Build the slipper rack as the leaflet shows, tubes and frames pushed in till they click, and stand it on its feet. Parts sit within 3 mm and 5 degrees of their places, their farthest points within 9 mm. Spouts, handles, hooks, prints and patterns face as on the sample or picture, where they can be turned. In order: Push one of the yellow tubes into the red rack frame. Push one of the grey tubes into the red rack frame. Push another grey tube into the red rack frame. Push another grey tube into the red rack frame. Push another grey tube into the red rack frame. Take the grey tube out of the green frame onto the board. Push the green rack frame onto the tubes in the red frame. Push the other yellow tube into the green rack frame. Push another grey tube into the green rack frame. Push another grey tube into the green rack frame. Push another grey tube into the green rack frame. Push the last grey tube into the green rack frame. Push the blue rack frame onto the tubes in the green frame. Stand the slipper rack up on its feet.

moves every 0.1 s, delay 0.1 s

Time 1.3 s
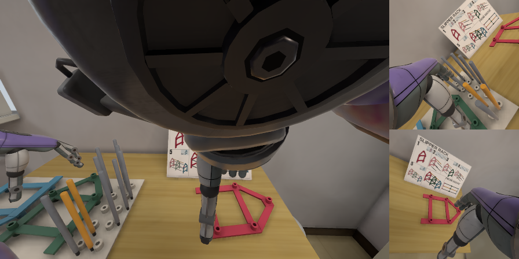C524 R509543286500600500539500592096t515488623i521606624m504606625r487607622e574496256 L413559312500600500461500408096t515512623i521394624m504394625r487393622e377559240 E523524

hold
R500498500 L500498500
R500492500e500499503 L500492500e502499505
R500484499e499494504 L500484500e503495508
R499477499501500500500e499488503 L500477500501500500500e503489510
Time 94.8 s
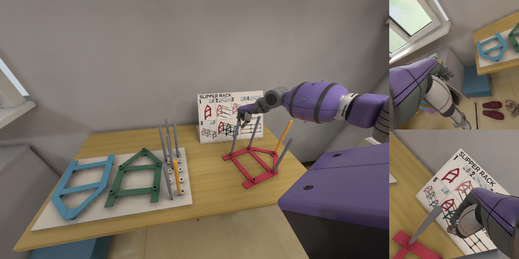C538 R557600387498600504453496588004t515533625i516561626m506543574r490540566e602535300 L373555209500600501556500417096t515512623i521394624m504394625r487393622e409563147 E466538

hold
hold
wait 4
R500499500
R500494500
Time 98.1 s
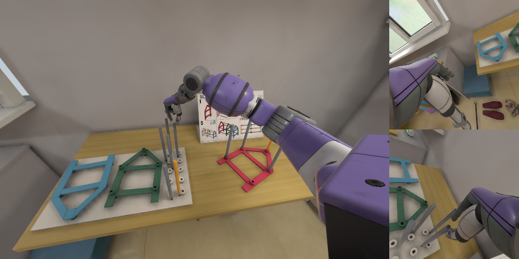C538 R477584372497600502421496561010t515528625i515564626m506543575r490540566e561555322 L373555209500600501556500417096t515512623i521394624m504394625r487393622e409563147 E466538

R500513500
R500515500
R500514500
R500510500
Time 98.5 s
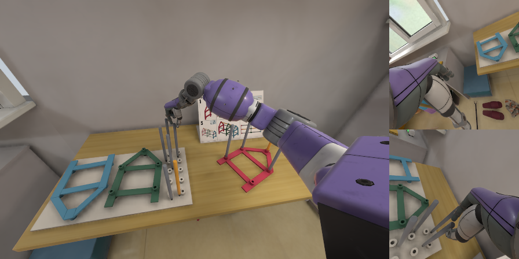C538 R477589372496600503420495560010t515528625i515564626m506543575r490540566e561557321 L373555209500600501556500417096t515512623i521394624m504394625r487393622e409563147 E466538

R500506500
hold
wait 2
Rt500506500i501493500
hold
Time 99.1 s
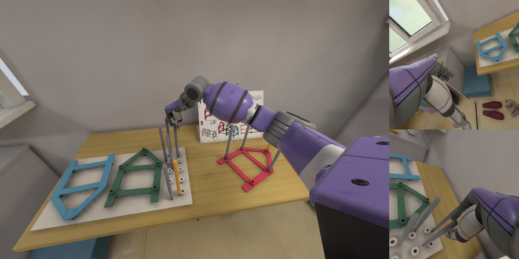C538 R477591372496600503420495560010t515528625i515564626m506543575r490540566e562558321 L373555209500600501556500417096t515512623i521394624m504394625r487393622e409563147 E466538

Rt500506500i501493500
Rt500506500i501493500
Rt501504498i501495498
Rt501508497i501490496m500500497r500500498
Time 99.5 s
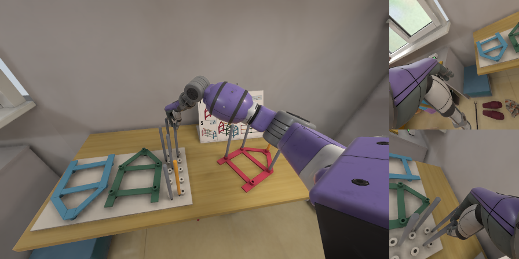C538 R477590372496600503420495560002t515533625i516559627m506543574r490540566e562558321 L373555209500600501556500417096t515512623i521394624m504394625r487393622e409563147 E466538

Rt502513495i502487494r500500497
Rm500500497
R500497500i502489496m500500497r500500497
R500491500t501512497m500500497r500500497
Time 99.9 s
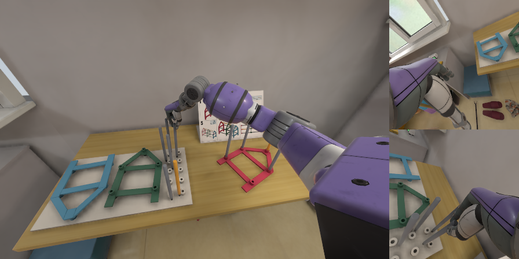C538 R477590372496600503420495560001t515534624i516557626m506544571r490540563e562558321 L373555209500600501556500417096t515512623i521394624m504394625r487393622e409563147 E466538

R502482500m500500497
R505473499m500500497r500500497
R515471495500501500500
R531474490499502500500m500500497r500501497e529484494
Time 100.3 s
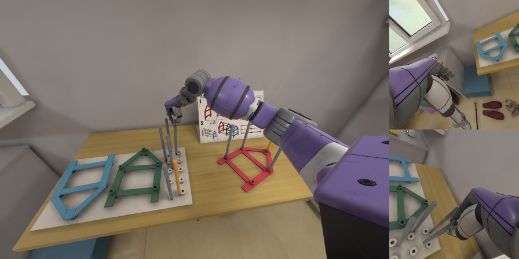C538 R478584372496600503420495560001t515534625i516557626m506544568r490540560e562555322 L373555209500600501556500417096t515512623i521394624m504394625r487393622e409563147 E466538

R544483487499504500500e543484487
R552489485500505500500t502512496m500500497
R551495483499504500500r500501499
R552494483499505500500
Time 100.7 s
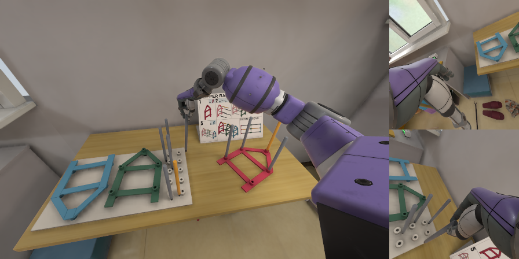C538 R493576368496600503423495564001t515534625i516557626m506544565r490541557e577550317 L373555209500600501556500417096t515512623i521394624m504394625r487393622e409563147 E466538

R551494484499505499500m500501498r500501499
R552493484499506499500
R553493483499506500500
R551495483499505500500
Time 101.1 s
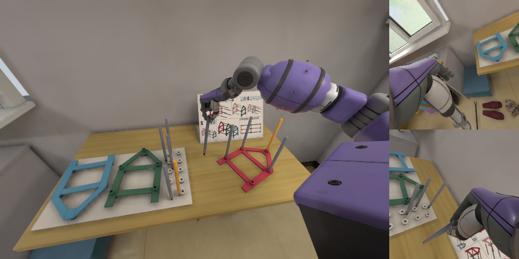C538 R518573360497600503429496570002t515534624i516557626m506545563r490542556e602532300 L373555209500600501556500417096t515512623i521394624m504394625r487393622e409563147 E466538

R552496484500505500500e528451453
R553497485500505500500
R553500485499505500500
R552502485499505500500
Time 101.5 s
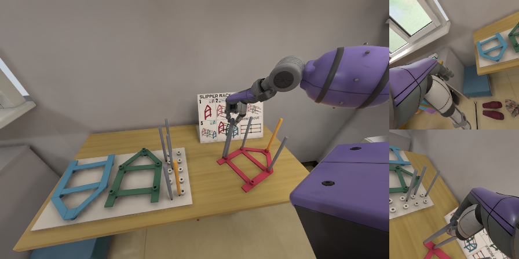C538 R539572353497600503434495575002t515534624i516557626m506545562r490542556e611514281 L373555209500600501556500417096t515512623i521394624m504394625r487393622e409563147 E466538

R551506486
R546509487500502499500
R535513490
R522517494
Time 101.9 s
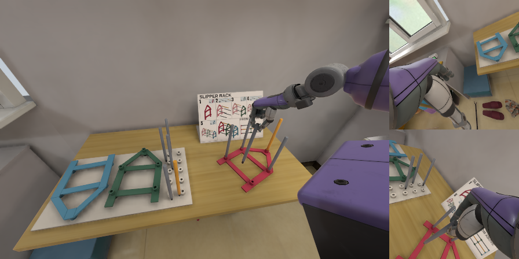C538 R557574348497600503437496578002t515534624i516557626m506545562r490542556e614509268 L373555209500600501556501417096t515512623i521394624m504394625r487393622e409563147 E466538

R510517497
R503514499
R501511500
R500511500
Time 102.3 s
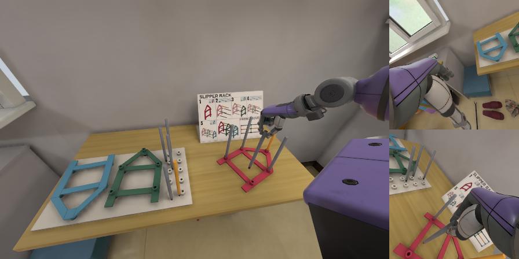C538 R564580346498600503438496578002t515534624i516557626m506545562r490542556e615509266 L373555209500600501556500417096t515512623i521394624m504394625r487393622e409563147 E466538

R500508500
hold
hold
hold
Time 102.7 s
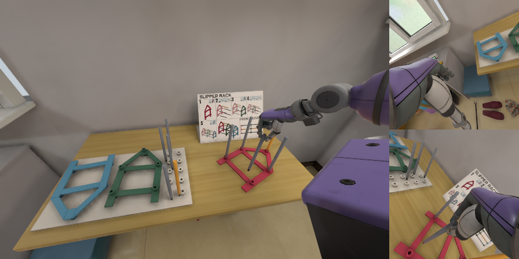C538 R564584346498600503438496578002t515534624i516557626m506545562r490542556e615510267 L373555209500600501556500417096t515512623i521394624m504394625r487393622e409563147 E466538

R501500495
R502500488
R503500479
R503501473
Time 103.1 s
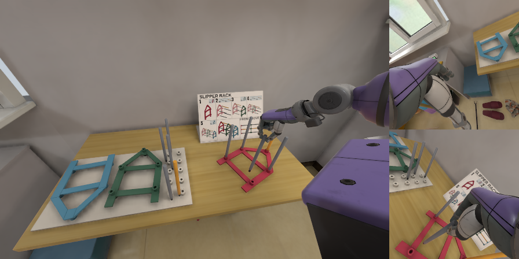C538 R564584343498600503438496578002t515534624i516557626m506545562r490542556e615508263 L373555209500600501556500417096t515512623i521394624m504394625r487393622e409563147 E466538

R503500477
R502500484
R501501492
R500501497
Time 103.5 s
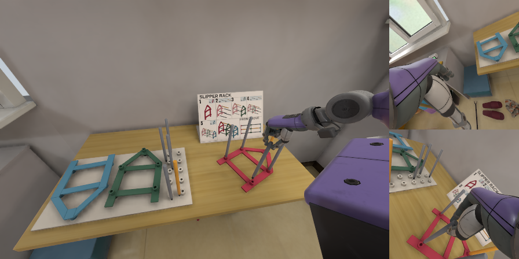C538 R565584335498600503438496578002t515534624i516557626m506545562r490542556e615505256 L373555209500600501556500417096t515512623i521394624m504394625r487393622e409563147 E466538

hold
hold
hold
R500502499
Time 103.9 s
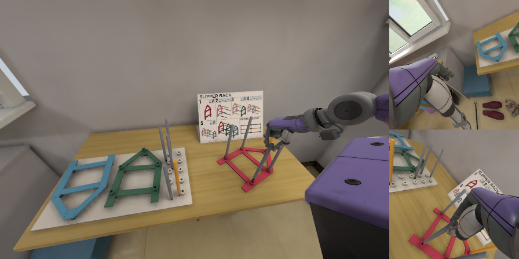C538 R565584334498600503438496578002t515534624i516557626m506545562r490542556e615505256 L373555209500600501556500417096t515512623i521394624m504394625r487393622e409563147 E466538

R499504499
R499505499
R499504499
R500504499
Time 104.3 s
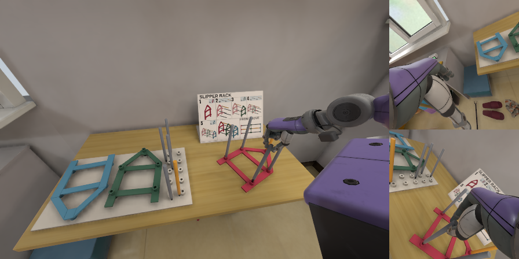C538 R565586334498600503438496578002t515534624i516557626m506545562r490542556e615505257 L373555209500600501556500417096t515512623i521394624m504394625r487393622e409563147 E466538

R500505500
R500506500
R500505500
R499505501
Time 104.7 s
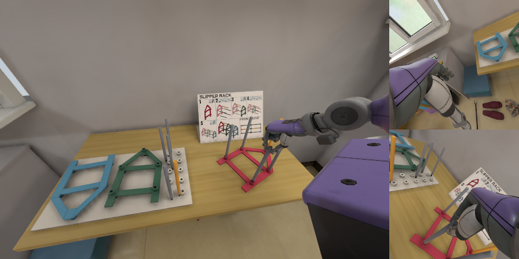C538 R565588334498600503438496578002t515534624i516557626m506545562r490542556e615506258 L373555209500600501556500417096t515512623i521394624m504394625r487393622e409563147 E466538

R498505502
R497505502
R497504502
R497503501
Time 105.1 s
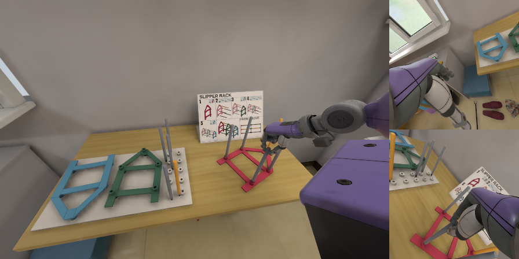C538 R564590334498600503438496578002t515534624i516557626m506545562r490542556e614505261 L373555209500600501556500417096t515512623i521394624m504394625r487393622e409563147 E466538

hold
R500501500
hold
hold
R500501500t504519493i503482493m500500501
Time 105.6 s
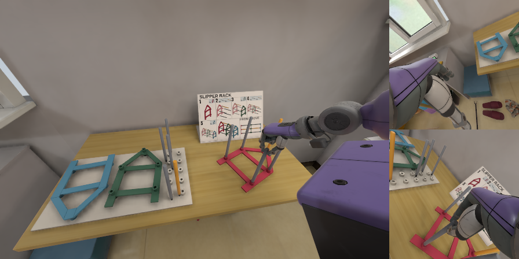C538 R564591335498600503438496578002t515534624i516557626m506545562r490542556e614505261 L373555209500600501556500417096t515512623i521394624m504394625r487393622e409563147 E466538

R500503500t505528488i505474487
R500505499
R501507499t504528488i505473487r500501500
R501508499m500500499
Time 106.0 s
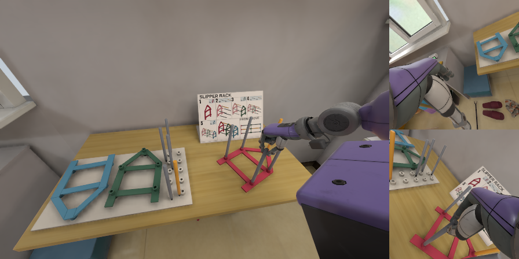C538 R564591335498600503438496578001t515535624i516557625m506545563r490543556e614505262 L373555209500600501556501417096t515512623i521394624m504394625r487393622e409563147 E466538

R501510499e501505503
R501512499499500500500
R501512499
R501512499
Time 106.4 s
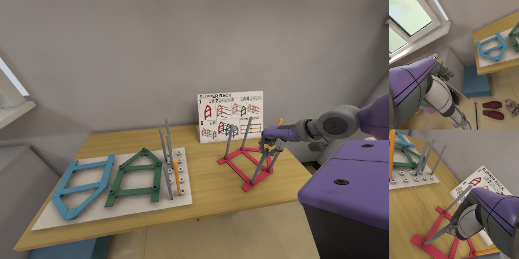C538 R564593335497600504438496578001t515535624i516556625m506545562r490543556e615507262 L373555209500600501556500417096t515512623i521394624m504394625r487393622e409563147 E466538

R502513499
R503512500
R502508501t501521491i504479489
R500506499
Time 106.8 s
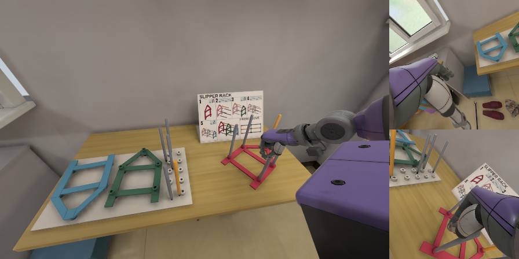C538 R564597334498600503438496578000t518542622i517551624m506545562r490543556e614507264 L373555209500600501556500417096t515512623i521394624m504394625r487393622e409563147 E466538

R500505499t497498502i499501502m500499512r500497510
Rt498500502
Ri500499501
Rt500505499i501494498
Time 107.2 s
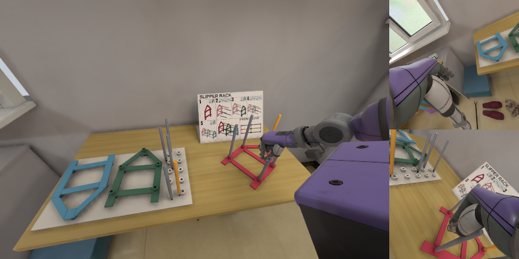C538 R564599334498600503438496578000t516540625i516553626m506543573r490540565e614507265 L373555209500600501556500417096t515512623i521394624m504394625r487393622e409563147 E466538

Rt500503498i501495498
Rt500497499i499507501
Rt499491500i498513501
Rt499490500i498516501
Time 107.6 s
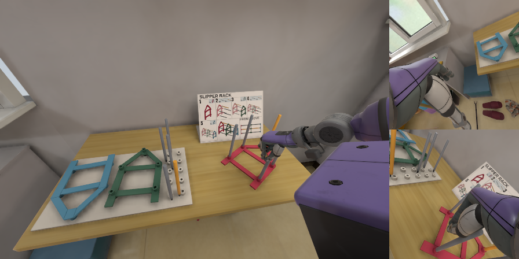C538 R564599334498600503438496578000t516537624i517551626m506544574r490540566e614507265 L373555209500600501556500417096t515512623i521394624m504394625r487393622e409563147 E466538

hold
hold
hold
Ri500500499
hold
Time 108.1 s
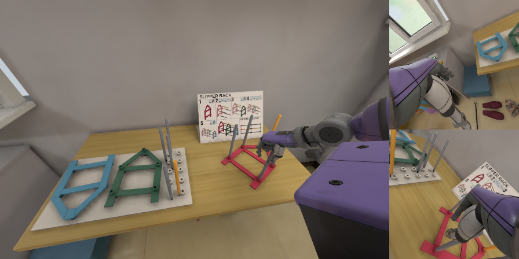C538 R564599334498600503438496578011t515528625i515564625m506544574r490540566e614507265 L373555209500600501556500417096t515512623i521394624m504394625r487393622e409563147 E466538

hold
R500497500
R500493500
R500484500
R500474500
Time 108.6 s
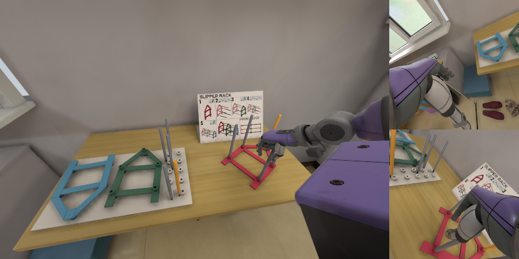C538 R564595334498600503438496578011t515528625i515565625m506544574r490540566e614507263 L373555209500600501556500417096t515512623i521394624m504394625r487393622e409563147 E466538

R500468500
R500466499
R499471500
R500481500
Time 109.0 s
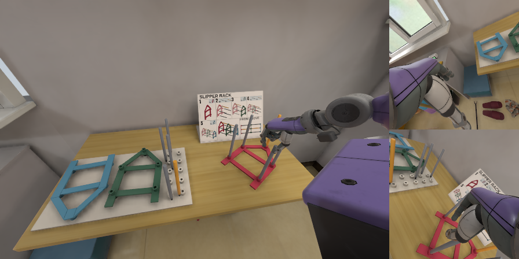C538 R564582334498600503438496578011t515528625i515565625m506544574r490540566e615505256 L373555209500600501556500417096t515512623i521394624m504394625r487393622e409563147 E466538

R500490500
hold
hold
R503500502
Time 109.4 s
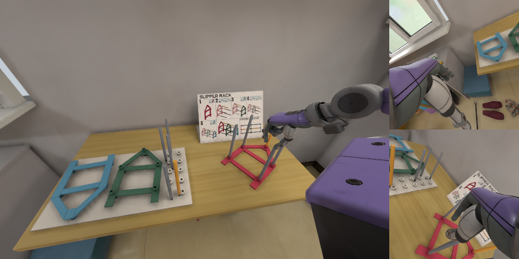C538 R564580334498600503438496578011t515528625i515565625m506544574r490540566e615505255 L373555209500600501556500417096t515512623i521394624m504394625r487393622e409563147 E466538

R518501509
R531503515
R525506512
R510509505
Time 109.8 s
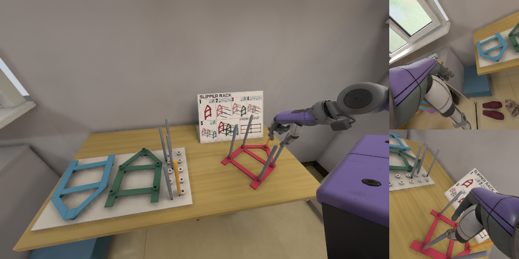C538 R572580338497600503438496578011t515528625i515565625m506544574r490540566e616509254 L373555209500600501556500417096t515512623i521394624m504394625r487393622e409563147 E466538

R501513500
R499515499
R500516500
R500515500
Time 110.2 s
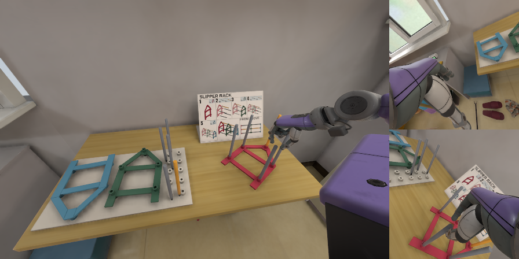C538 R573586338498600503438496578011t515528625i515565625m506544574r490540566e617511256 L373555209500600501556500417096t515512623i521394624m504394625r487393622e409563147 E466538

R500513500
R500510500
R500505500
hold
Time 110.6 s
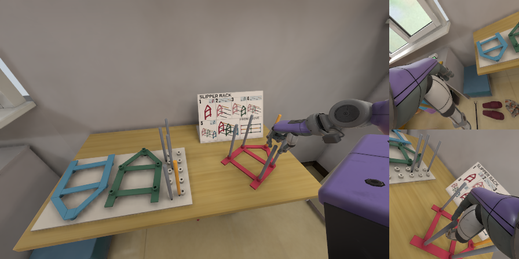C538 R573591338498600503438496578011t515528625i515565625m506544574r490540566e617512258 L373555209500600501556500417096t515512623i521394624m504394625r487393622e409563147 E466538

hold
hold
R501500501
R501499502
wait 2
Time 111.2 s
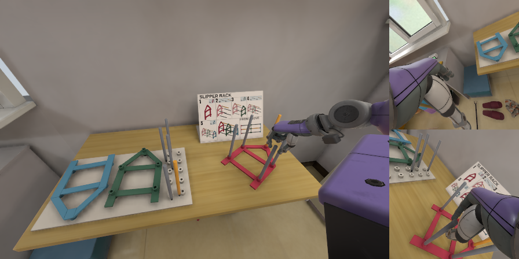C538 R573591339498600503438496578011t515528625i515565625m506544574r490540566e617512258 L373555209500600501556500417096t515512623i521394624m504394625r487393622e409563147 E466538

hold
Rt500506500i500497501
hold
Rt500506500i500495500
Rt501505500i501493500
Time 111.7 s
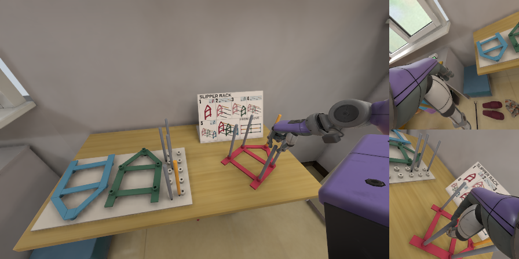C538 R574591339498600503438496578005t515533625i515562626m506544574r490540566e617512258 L373555209500600501556500417096t515512623i521394624m504394625r487393622e409563147 E466538

Rt500501500i501493500
Rt500501500i500497500
Rt501507498i501494498m500500499
Rt502513496i502490496m500500497r500500497
Rt501515495i502487495
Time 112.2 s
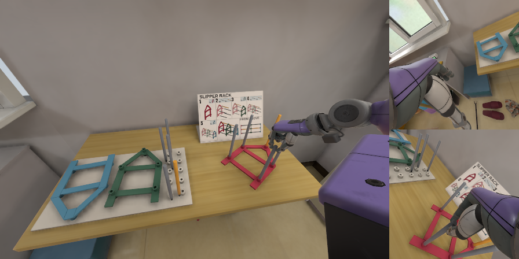C538 R574591339498600503438496578003t515533625i516558626m506544574r490540566e617512258 L373555209500600501556500417096t515512623i521394624m504394625r487393622e409563147 E466538

Rt501514495i502487495m500500497r500500497
R498500501t501515496i502486495m500500497r500500497
R496500501500501500500m500500497
R491500503500503500500m500500497r500500497
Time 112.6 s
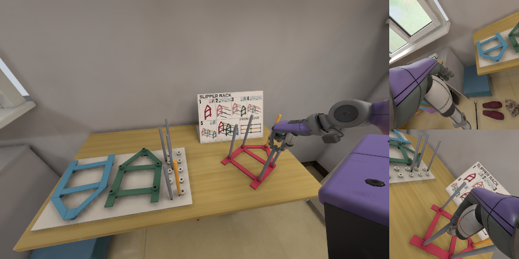C538 R573591339498600503438496578001t515535624i516558626m506544570r490540562e617512258 L373555209500600501556500417096t515512623i521394624m504394625r487393622e409563147 E466538

R486500505500505500500
R481500507500507500500m500500497r500501497
R479500508500508500500e488480522
R476501507500509500500e492490520
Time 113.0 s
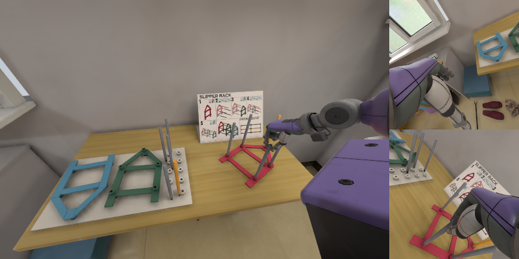C538 R568591340498600503443497582001t515535625i516558626m507544567r490541559e614506264 L373555209500600501556500417096t515512623i521394624m504394625r487393622e409563147 E466538

R475501507500511501500m500500497r500501498e499507515
R475501508501512501500
R477500509501511500500
R477500509500510500500
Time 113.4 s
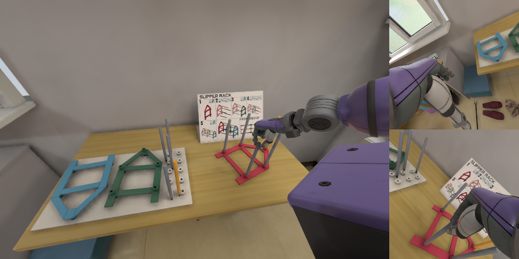C538 R557591344498600503457496590001t514535625i516557626m507544564r490542556e613510272 L373555209500600501556500417096t515512623i521394624m504394625r487393622e409563147 E466538

R480500509500508500500
R484500506501506500500
R488500504501504500500
R493500502
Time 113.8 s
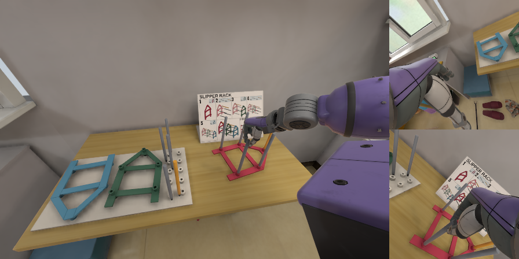C538 R550591346499600504467496594001t515535625i516558626m507544563r490542556e613515277 L373555209500600501556500417096t515512623i521394624m504394625r487393622e409563147 E466538

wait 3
Rt501508498i501493498
Rt500499500i500499500
Ri500501500
Rt500498500i500501500
Rt500498500i500502500
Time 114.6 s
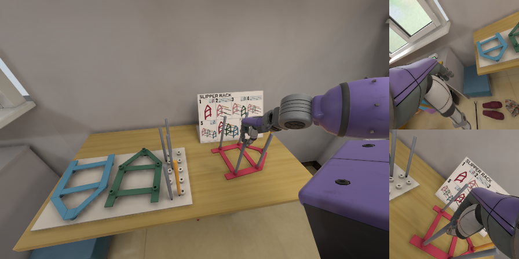C538 R548590347499600504468496595004t515533625i516560626m507544563r490542556e613517278 L373555209500600501556500417096t515512623i521394624m504394625r487393622e409563147 E466538

Rt500498500i500503500
Rt500494499i499507499m500500502r500499504
Rt500496499i499505499m500499507r500498506
Rr500498506
Rm500500503r500499506
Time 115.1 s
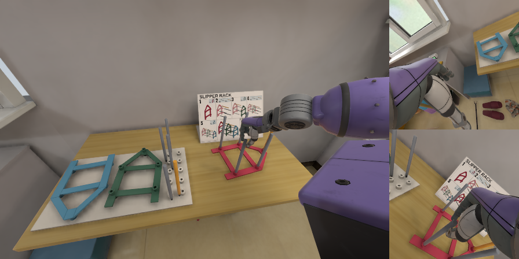C538 R548591347499600504468496595011t515528624i515565625m507543568r490541560e613517278 L373555209500600501556500417096t515512623i521394624m504394625r487393622e409563147 E466538

R500498500m500500502
R500493500m500500502r500500503
R500485500
R500477500m499500502
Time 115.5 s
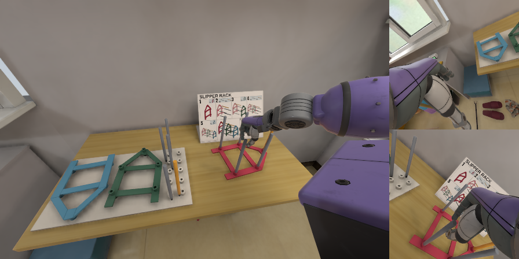C538 R548589347499600504468496595012t515528624i515566625m507543571r490540565e613516277 L373555209500600501556500417096t515512623i521394624m504394625r487393622e409563147 E466538

R500476500t500501500m499500502
R500481500m500500502
R500490500m500500502
R501496500m500501502
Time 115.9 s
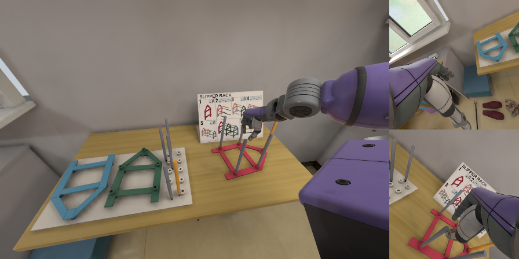C538 R548581347499600504468496595011t515528624i515566625m506543573r490540566e613513276 L373555209500600501556500417096t515512623i521394624m504394625r487393622e409563147 E466538

R500499500
hold
hold
Rt500498501i500501501
Rt500490502i500511502m499501509
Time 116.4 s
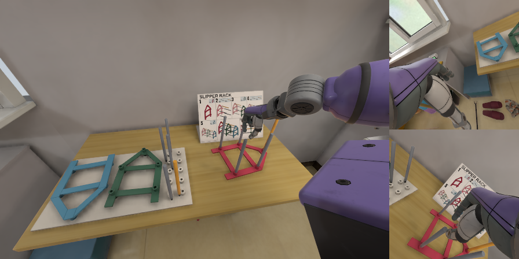C538 R548580347499600504468496595012t515528624i515566626m506544574r490540566e613513275 L373555209500600501556500417096t515512623i521394624m504394625r487393622e409563147 E466538

Rt500476502i502522502m498514535
Rt500468499i505530499m498536547
Rt501471497i505527497m499557538
Rt500481497i506518497m502543517
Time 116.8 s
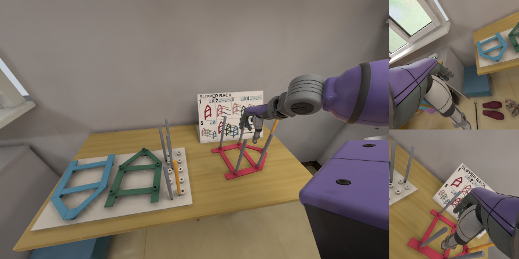C538 R548580347499600504468496595075t515497625i519597626m504577623r490540566e613513275 L373555209500600501556500417096t515512623i521394624m504394625r487393622e409563147 E466538

Ri505509498m502526502
Rm502512499
hold
R498499501t500506501i500495501m500492500
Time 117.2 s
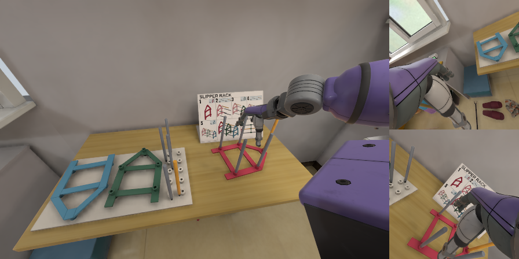C538 R548580347499600504468496595096t515488623i524605625m506605625r490540566e613513275 L373555209500600501556500417096t515512623i521394624m504394625r487393622e409563147 E466538

R493498502t500511501i500490501m500488500
R483499503t500515501i500489500m500488500
R472504505t500513500m500489500
R461509507500501500500t500512500i500492499m500488500
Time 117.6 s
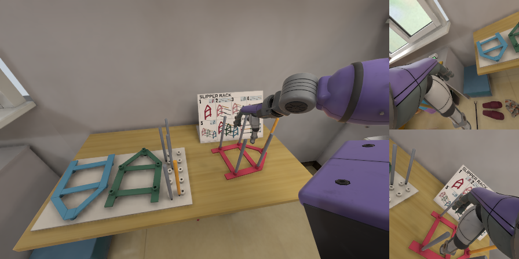C538 R544579348499600504468496595076t515501624i524593626m506593625r490540566e613515278 L373555209500600501556500417096t515512623i521394624m504394625r487393622e409563147 E466538

R454512507t500513500i500489500m500488500
R450511500500502500500t500513500i500488500m500488500
R448507490t500510500i500488500m500495500
R449502481500502500500t500502500i500495500m500495500
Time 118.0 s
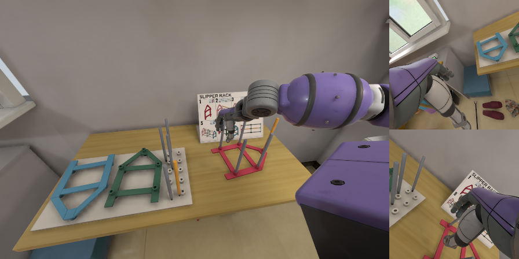C538 R524584349499600504470496595047t515517624i524581625m506577625r490540566e605529295 L373555209500600500556500417096t515512623i521394624m504394625r487393622e409563147 E466538

R453498474499502500500t500502500i500495500m500497500e465533534
R456496469499502500500i500499500m500498500e460529532
R458494466500502500500t501506499i500496500m500497499r500501498e453528530
R460493464500502499500t501500500i500499500m500499500r500500501e448525529
